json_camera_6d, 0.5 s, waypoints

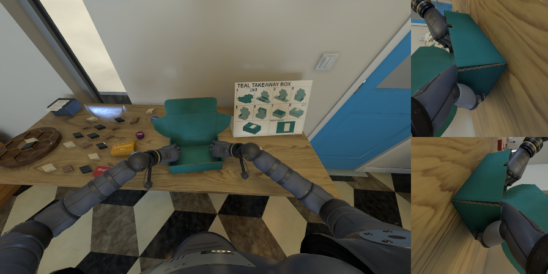R 64 69 721, -3 -5 100, -100 6 -3, 6, tips 13 35 123, 20 55 124, 4 57 124, -12 56 121, -28 56 110. L -170 87 707, -16 -4 99, -98 9 -15, 4, tips 13 -36 123, 21 -55 124, 4 -55 124, -12 -55 121, -28 -54 110. Base. Head -6 49. Camera 615, 0 -66 -75
{"right": {"position": [0.064, 0.069, 0.721], "rotation": [0.058, 0.997, 0.051, -0.998, 0.060, -0.029], "gripper": 0.006, "thumb": [0.013, 0.035, 0.123], "index": [0.020, 0.055, 0.124], "middle": [0.004, 0.057, 0.124], "ring": [-0.012, 0.056, 0.121], "little": [-0.028, 0.056, 0.110]}, "left": {"position": [-0.170, 0.087, 0.707], "rotation": [0.078, 0.995, 0.057, -0.985, 0.086, -0.153], "gripper": 0.004, "thumb": [0.013, -0.036, 0.123], "index": [0.021, -0.055, 0.124], "middle": [0.004, -0.055, 0.124], "ring": [-0.012, -0.055, 0.121], "little": [-0.028, -0.054, 0.110]}, "base": [0.000, 0.000, 0.000], "head": [-0.108, 0.857]}

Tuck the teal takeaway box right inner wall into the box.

{"right": {"position": [0.069, 0.080, 0.740], "rotation": [0.070, 0.996, 0.064, -0.997, 0.072, -0.031], "gripper": 0.000, "thumb": [0.017, 0.044, 0.121], "index": [0.020, 0.050, 0.123], "middle": [0.004, 0.058, 0.123], "ring": [-0.012, 0.054, 0.121], "little": [-0.028, 0.056, 0.110]}, "left": {"position": [-0.172, 0.090, 0.715], "rotation": [0.073, 0.995, 0.066, -0.985, 0.083, -0.154], "gripper": 0.001, "thumb": [0.019, -0.063, 0.111], "index": [0.020, -0.041, 0.119], "middle": [0.004, -0.049, 0.122], "ring": [-0.012, -0.053, 0.120], "little": [-0.028, -0.053, 0.109]}, "base": [0.000, 0.000, 0.001], "head": [-0.108, 0.856]}
